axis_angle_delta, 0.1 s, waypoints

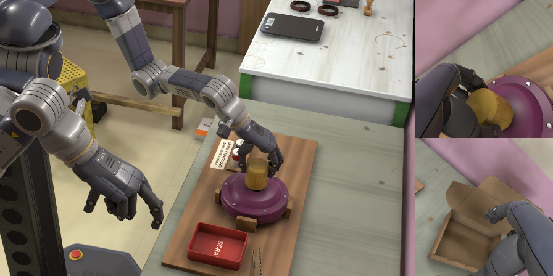R 348 -471 405, 0 0 -100, 100 0 0, 96, tips 15 -12 123, 24 105 124, 6 106 125, -10 40 66, -21 39 60. L 538 9 142, 0 -1 -100, -100 -5 0, 52, tips 15 -14 125, 22 -80 126, 4 -81 125, -13 -74 122, -27 -75 109. Base. Camera 599 -1160 1123, -13 78 -61, 98 19 4

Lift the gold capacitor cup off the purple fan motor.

right position: 0.0 0.0 0.0; rotation: -0.53 -0.84 -0.03 0.1; thumb: 0.0 0.0 0.0; index: -0.1 0.0 0.0; middle: 0.0 0.0 0.0; ring: 0.0 0.0 0.0; little: 0.0 0.0 -0.1
left position: 0.1 0.2 0.1; rotation: 0.03 0.01 1.00 27.0; gripper: 3.6; thumb: 0.0 -1.8 -0.3; index: -0.1 1.4 -0.2; middle: 0.0 0.6 -0.1; ring: 0.0 0.0 0.0; little: 0.0 0.0 0.0
base: 0.0 0.0 0.0
